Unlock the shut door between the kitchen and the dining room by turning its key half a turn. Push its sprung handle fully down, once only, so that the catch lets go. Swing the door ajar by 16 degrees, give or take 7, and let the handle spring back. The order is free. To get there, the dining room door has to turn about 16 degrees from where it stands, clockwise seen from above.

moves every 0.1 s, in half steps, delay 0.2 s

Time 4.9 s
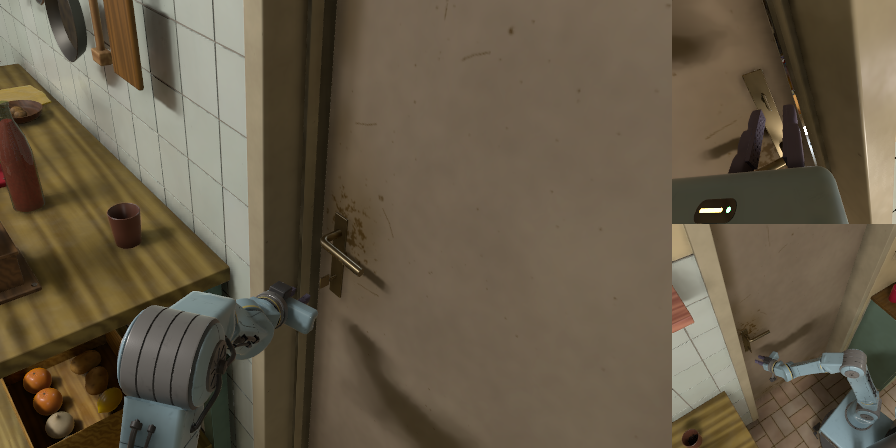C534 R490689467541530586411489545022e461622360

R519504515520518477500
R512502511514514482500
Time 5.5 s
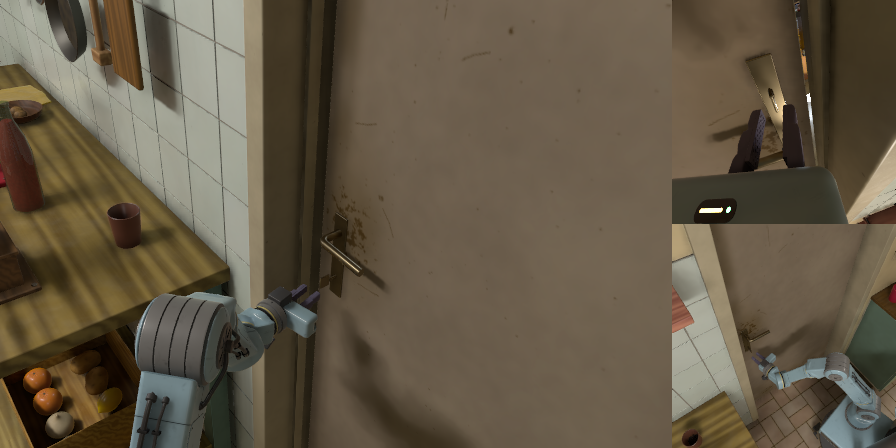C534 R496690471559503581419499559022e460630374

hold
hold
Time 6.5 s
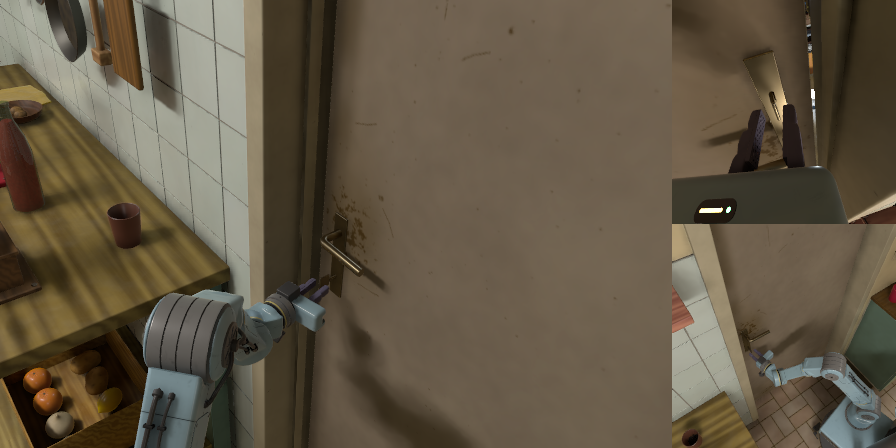C534 R501689476560500580420500560022e461632377

R510500505499500499500
R504500502493500493500
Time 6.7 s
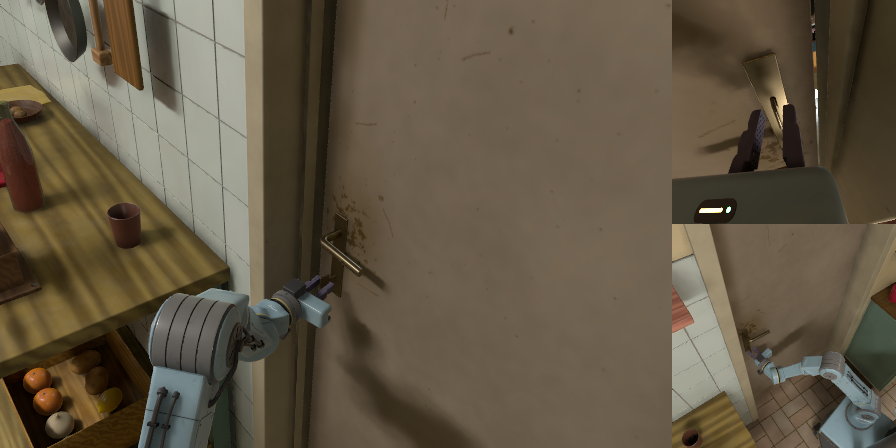C534 R503689478560500580420500560022e463633378

R500500500488500484500
R499500499476498468500
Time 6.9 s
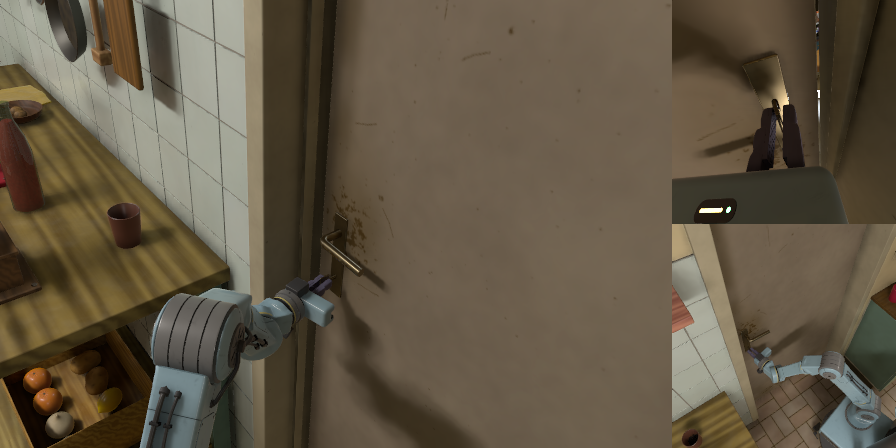C534 R505689478561500580420501561008e463634379

R500500500466498453500
R500502500455496438500
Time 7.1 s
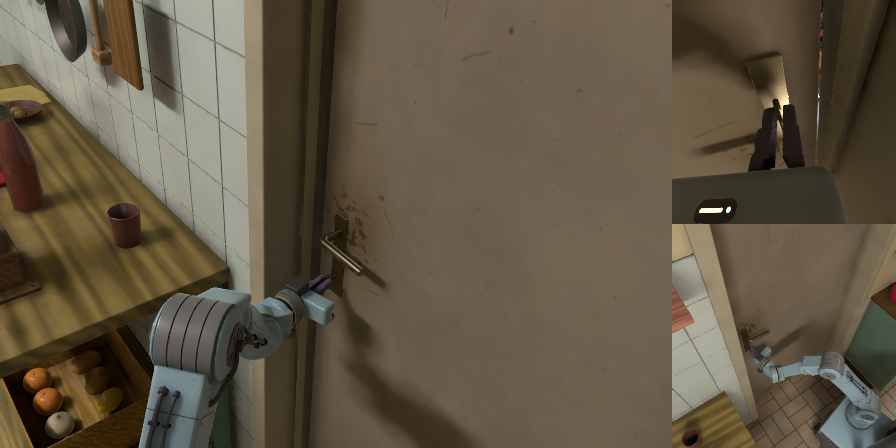C534 R505689478561501579421511561008e461634379

R500502500448496431500
R500502500443496425500
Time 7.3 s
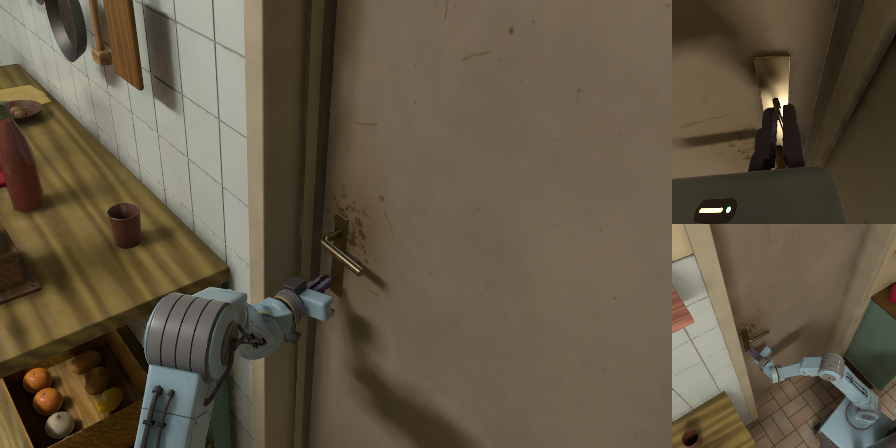C534 R505689478562501579425529559008e460634379

R501500501440496422500
R501500501436496420500
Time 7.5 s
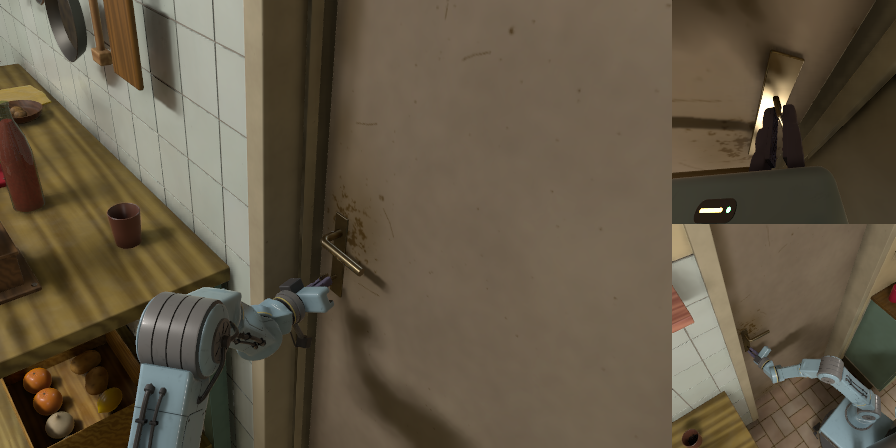C534 R505690478562500579436558550007e457634380

R500500500436496420500
R499500499436496420500e477502502
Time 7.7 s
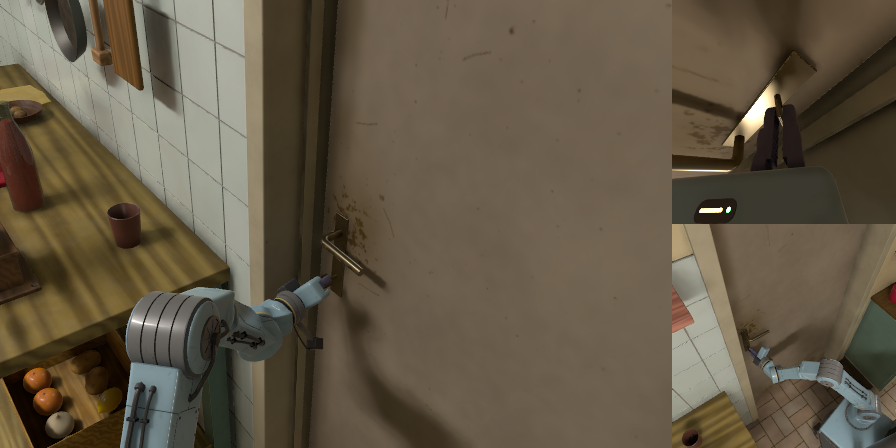C534 R505690478562500578457584534006e454634381

R499502499436496423500
R500502500436498423500
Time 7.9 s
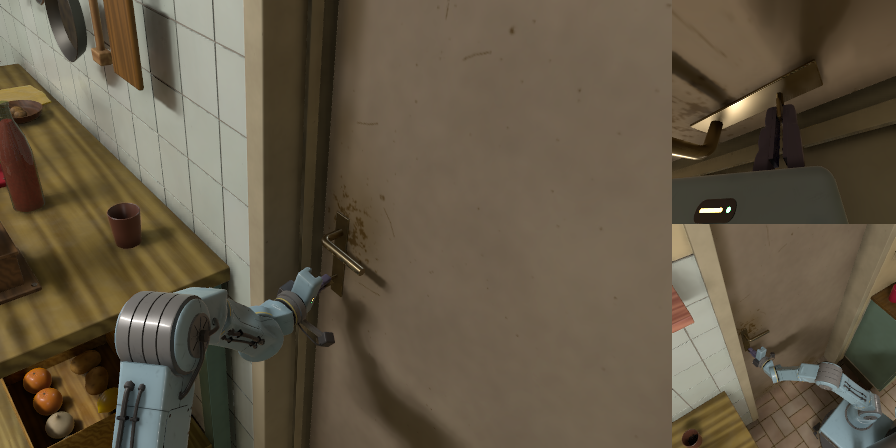C534 R506689478562499579486598512005e450635382

R500502500441498419500
R500500500441498416500
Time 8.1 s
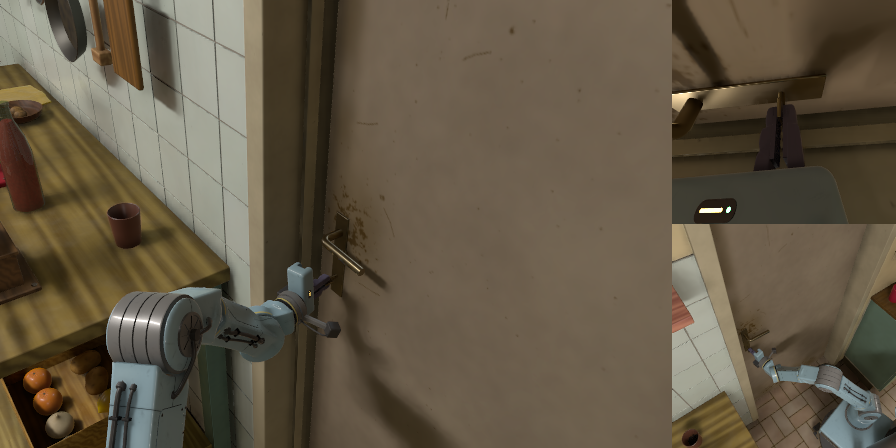C534 R506689478561501579515598487005e448635382

R501500499441498419500
R500500500443498422500
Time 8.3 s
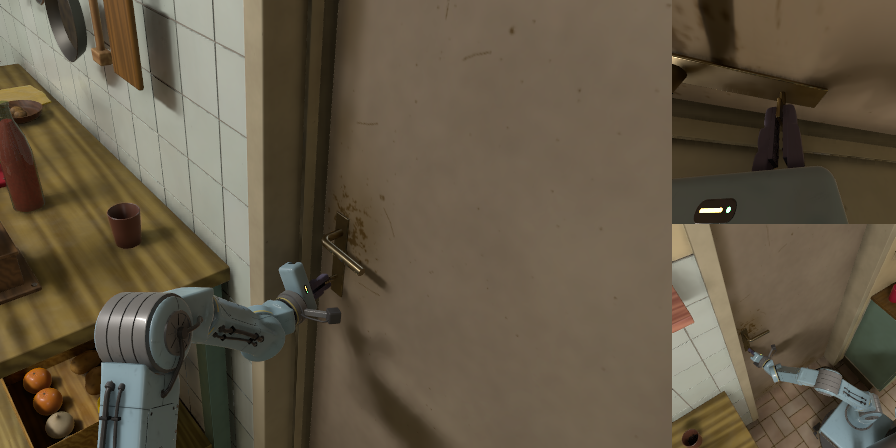C534 R506689477561502579542584466006e444636383

R500498500450498429500
R500498500458498438500e472516511
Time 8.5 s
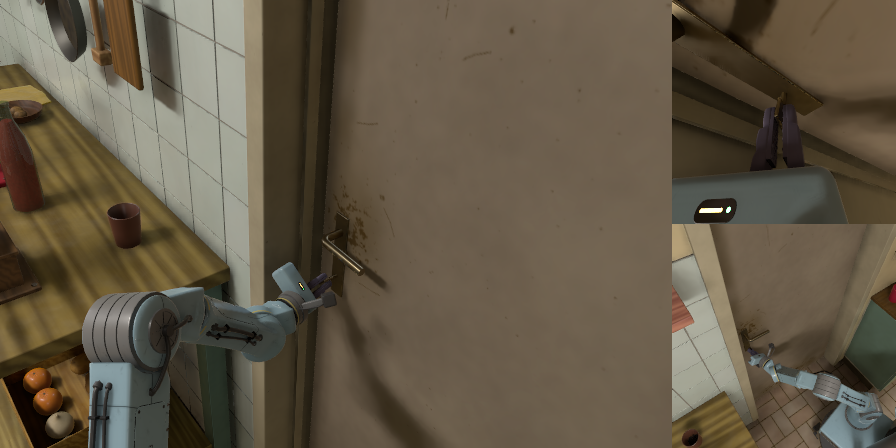C534 R506689477561502579568551447007e437639385

R500498500466496453500e472516511
R500500500475496466500e464522514
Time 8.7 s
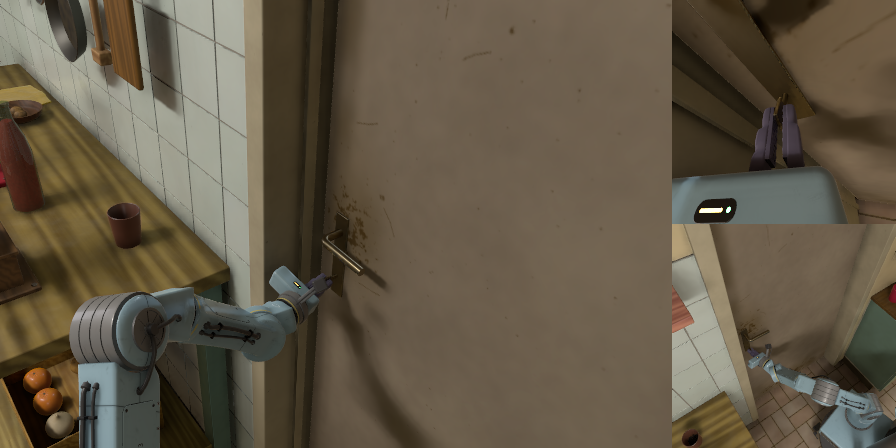C534 R506689477561501579576528441008e435640385

R499500501486498478500e468522512
R499500501494498487500
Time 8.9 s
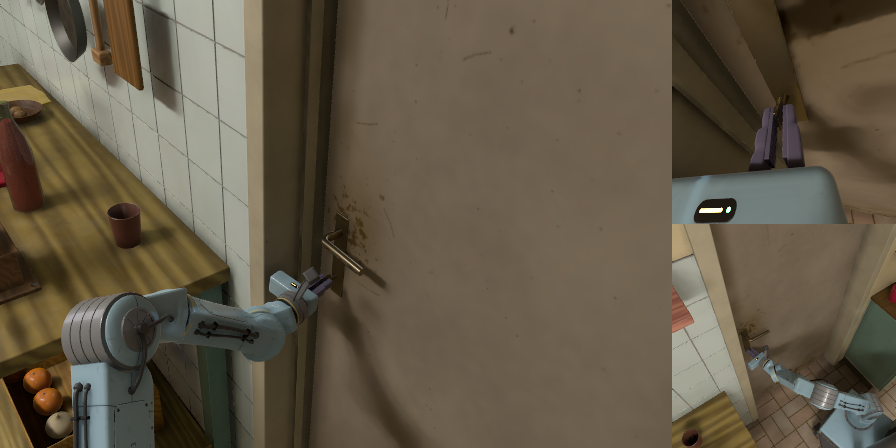C534 R506689477561501579579505439008e431641386

R499500501
hold
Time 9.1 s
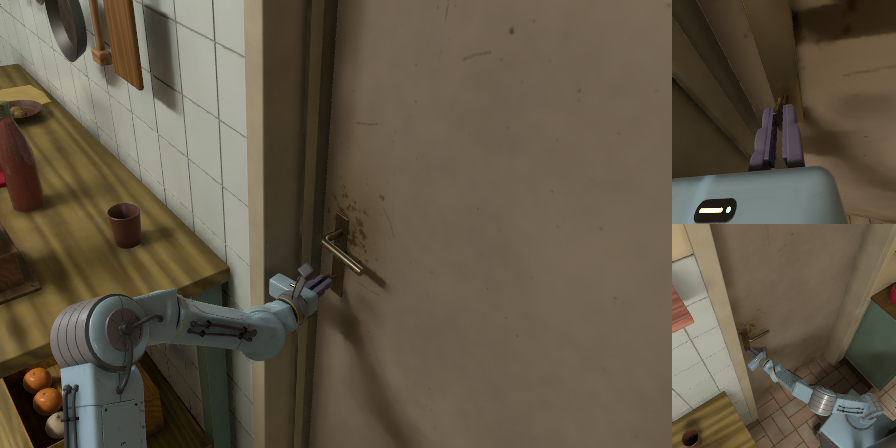C534 R506689477562501579579496438008e427644388

hold
R499500499499496496513e496504504
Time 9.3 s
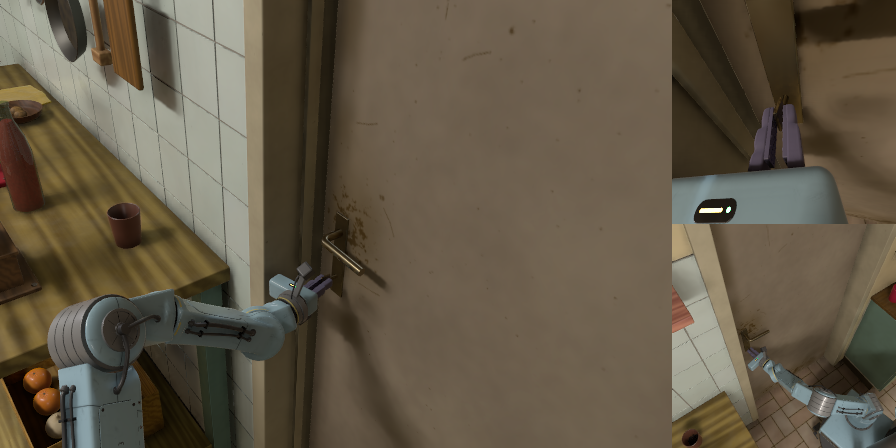C534 R506689477562501579578495438008e427644388

R499500496e489506502
R491496484501496499500e482500495
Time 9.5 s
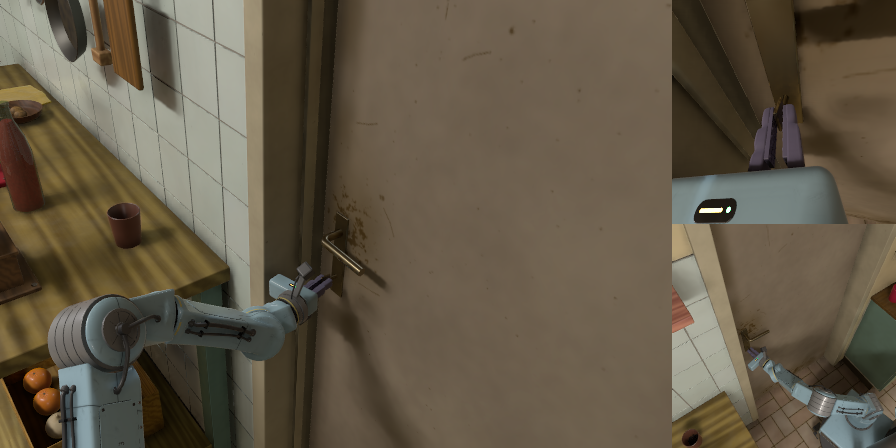C534 R506689477562501579579495438008e427644388

R483490469507498505500e481486479
R477474453512500513500e491462457
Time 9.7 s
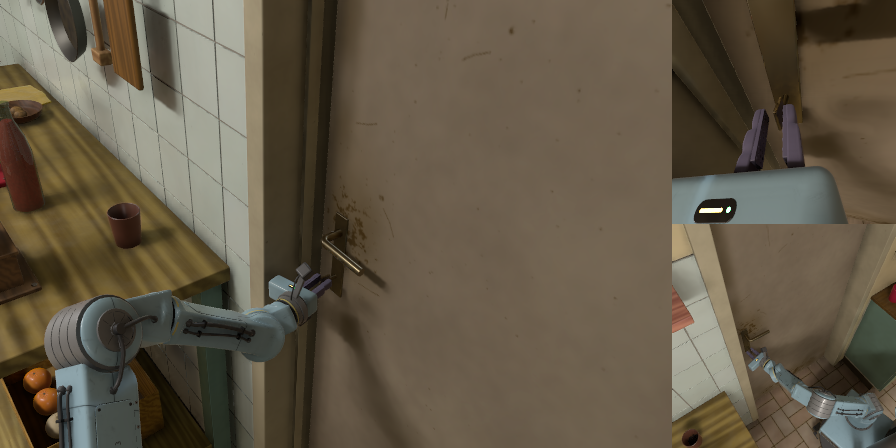C534 R506689476561501579579494439021e425645388

R482460444515502519500e500444438
R489438440519502524500e514432423
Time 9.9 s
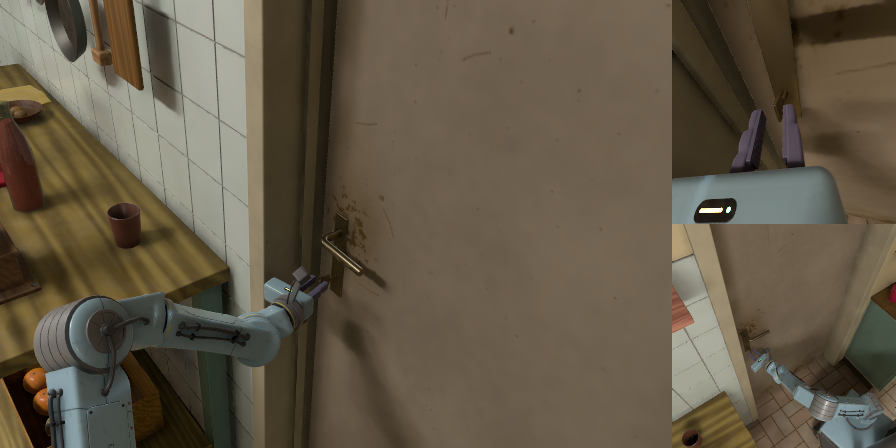C534 R503688472560500580580498440021e423644386

R499424445521502527500e524430413
R508414452523502528500e533436414
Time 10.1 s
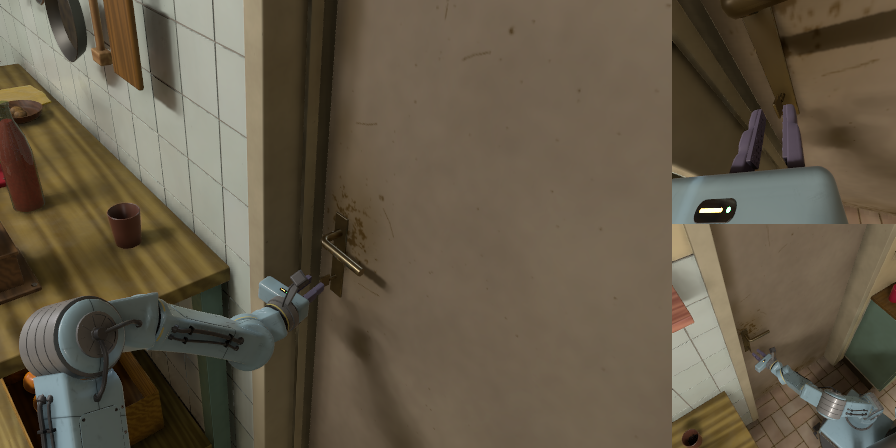C534 R501682466561500579579508439021e423638380

R516414464521502527500e538446420
R525420474521502527500
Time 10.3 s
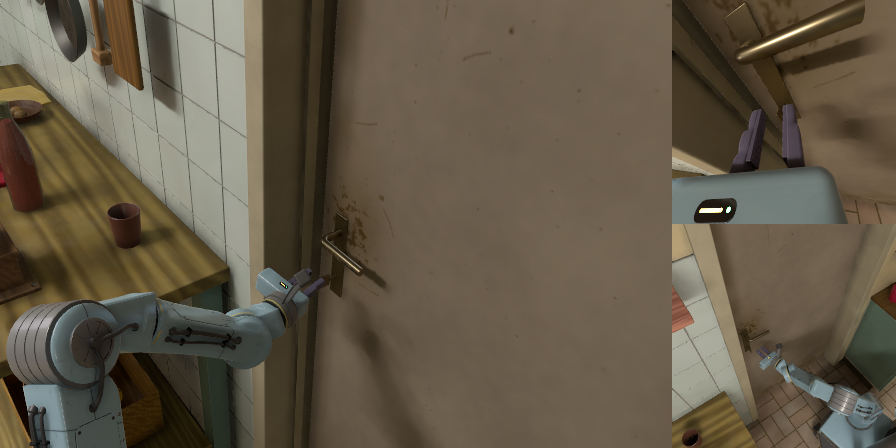C534 R502673460562500579577522440021e426630370

R533428486521502527500
R541442501521502527500
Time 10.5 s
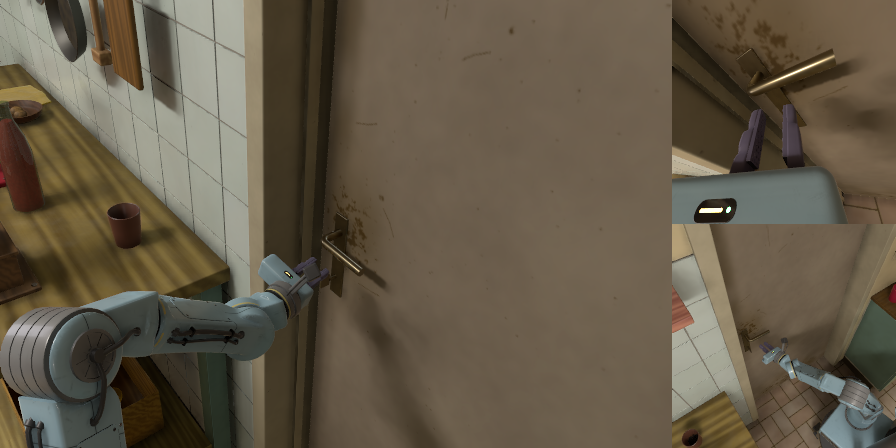C534 R504664456562500578574534442021e430624361

R549456512523502528500
R553480523523502525500
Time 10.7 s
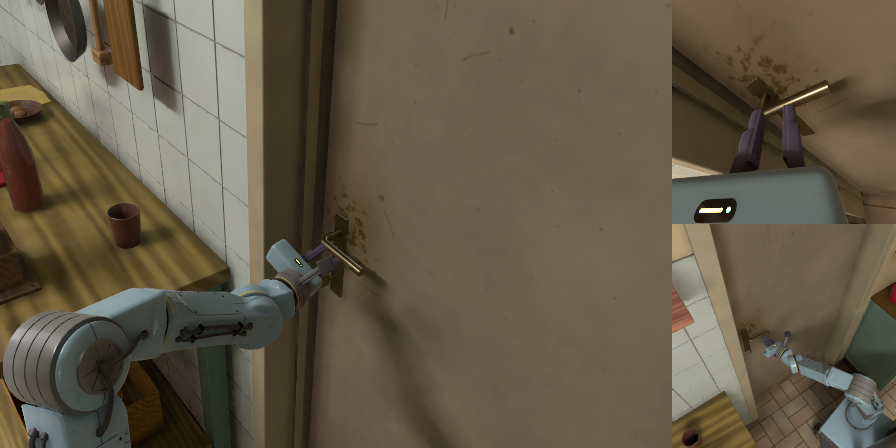C534 R508656455563500578569547445021e434620355

R550502528521502524500
R536522525519502524500
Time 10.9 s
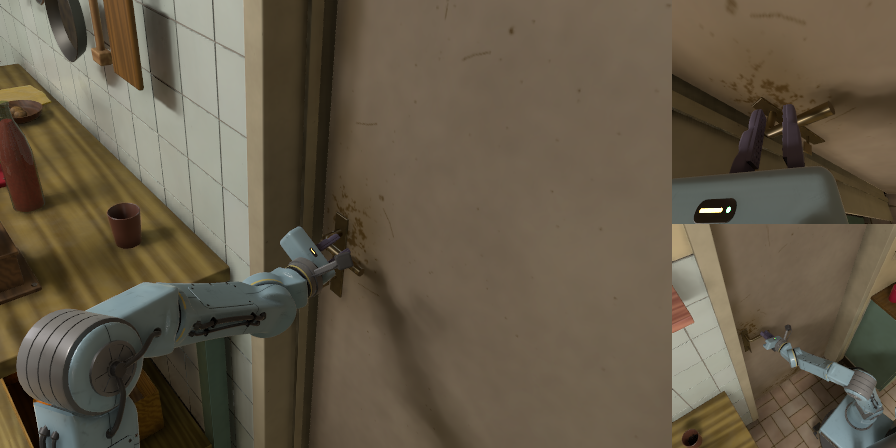C534 R514652457563500577563558449021e438620355

R522532515516502521500
R510542508509500510500
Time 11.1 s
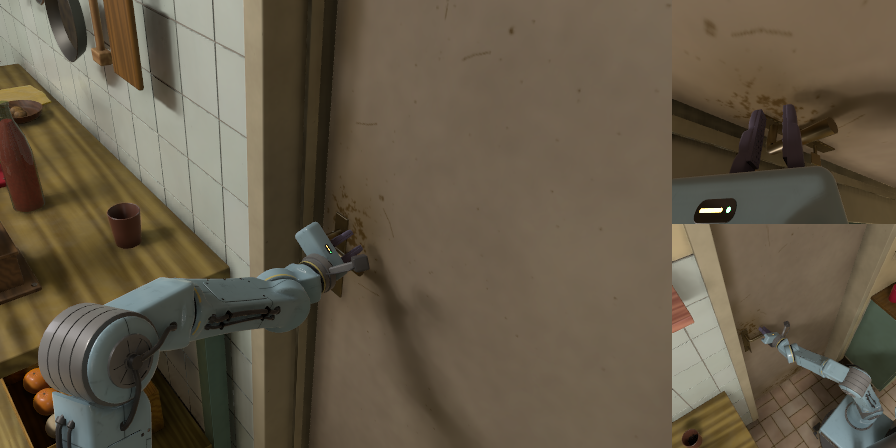C534 R519653460564500577557568453021e441621359

R500550506503500503500
R494556508
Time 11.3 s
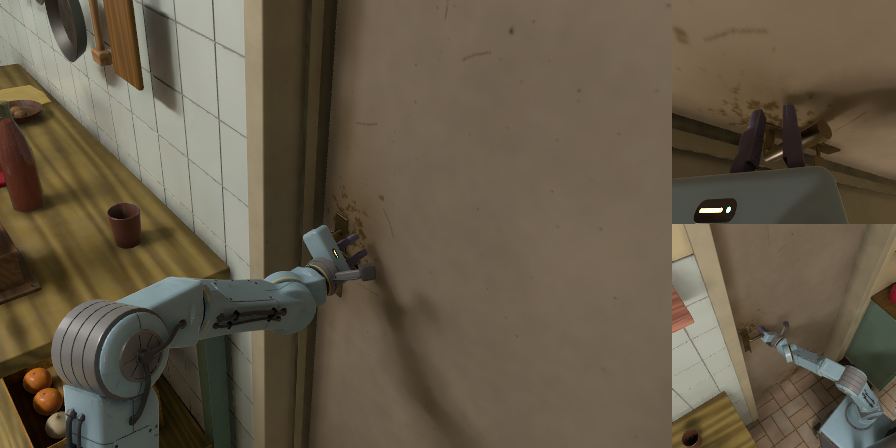C534 R521657461564500576552574456021e443623363

R489556512
R486550515
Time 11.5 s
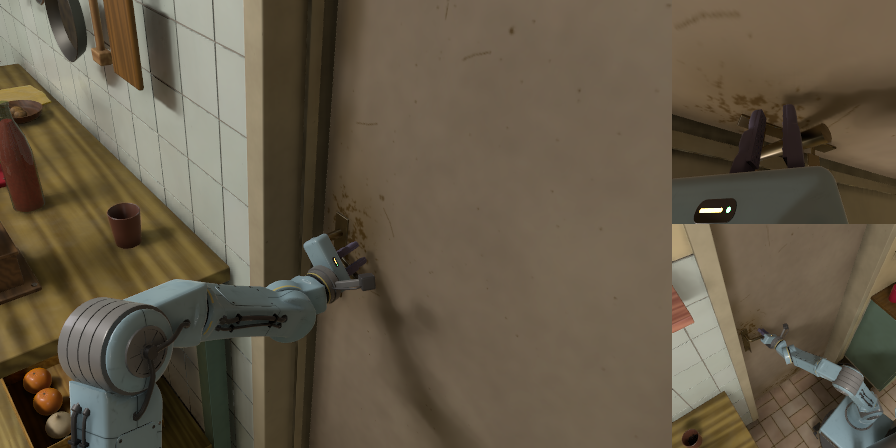C534 R520662462564500576551574457021e443624365

R486540515
R488530514
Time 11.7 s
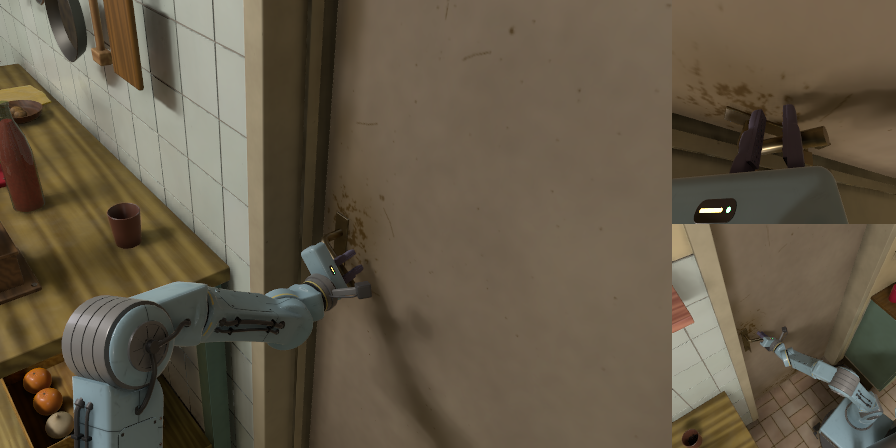C534 R519668463564500577551574457021e442626369

R492524512
R494522514
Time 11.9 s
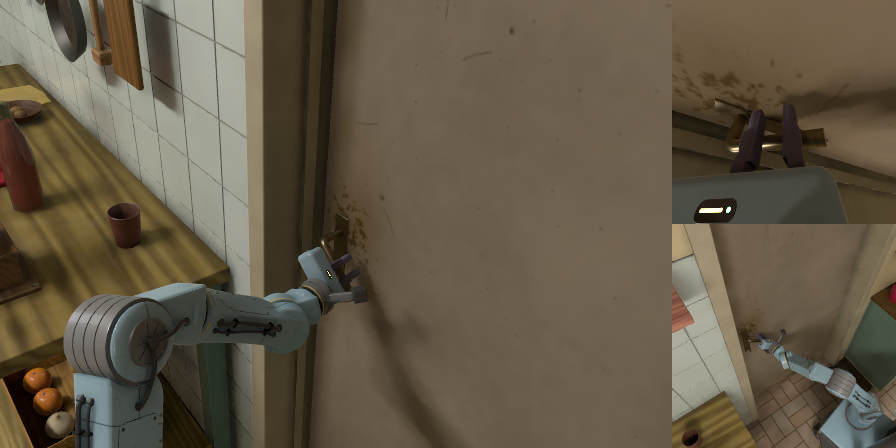C534 R518671465564500576551574457021e441628372

R496524520
R499528528
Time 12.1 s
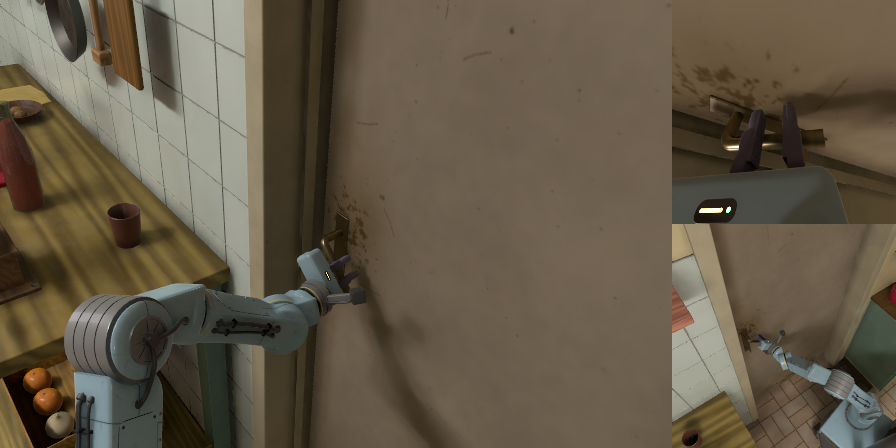C534 R518672465565499576551574457021e441629373

R502532536
R512534546
